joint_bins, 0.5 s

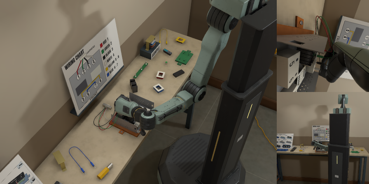R joints -91 13 92 -76 -104 9, 298 400 79, 61 -67 -43, 76 64 9, 0, tips 21 44 129, 25 65 131, 8 54 76, -14 52 68. Torso joints 660. Base. Camera -658 1197 1472, 50 -47 -73, -68 -74 0

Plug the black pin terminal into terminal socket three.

128 128 130 128 127 127 3 127 118 132 126 141 133 128 127 137 128 125 137 128 128 128 128
